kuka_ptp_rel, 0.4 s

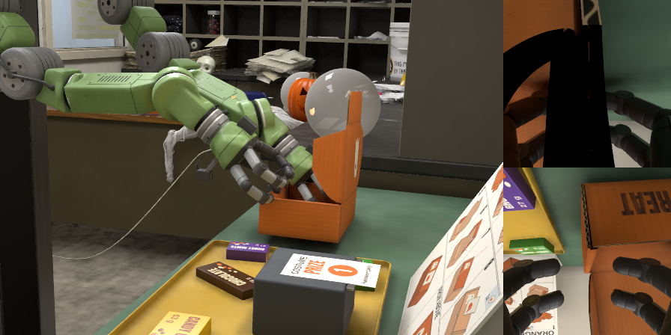R joints 2 -12 40 65 22 -48 -88, 658 -193 101, 78 7 -62, -9 100 0, 48, tips 18 -32 130, 18 32 131, -18 31 131, -18 -32 131. L joints -21 25 12 36 -23 -36 -38, 721 20 22, 75 0 -66, 0 100 0, 10, tips 19 9 129, 18 -16 126, -18 -9 128, -18 13 129. Torso joints 766. Base. Camera 935 -1198 369, -31 93 -22, 95 32 3

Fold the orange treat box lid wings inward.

R: PTP_REL {A1 -1.23, A2 9.20, A3 -5.06, A4 -8.57, A5 -4.51, A6 5.24, A7 1.99}
R: GRIP(37.9)
R: SET_thumb({thumb_x 0.0, thumb_y 5.0, thumb_z 0.0})
R: SET_index({index_x 0.0, index_y -5.2, index_z -0.1})
R: SET_middle({middle_x 0.0, middle_y -5.5, middle_z -0.3})
R: SET_ring({ring_x 0.0, ring_y 5.1, ring_z 0.1})
L: PTP_REL {A1 0.07, A2 -0.31, A3 0.43, A4 0.21, A5 0.57, A6 -0.24, A7 -0.51}
L: GRIP(8.1)
L: SET_thumb({thumb_x 0.1, thumb_y 3.4, thumb_z 3.1})
L: SET_middle({middle_x 0.0, middle_y -7.8, middle_z 4.0})
L: SET_ring({ring_x 0.0, ring_y 8.9, ring_z 5.4})
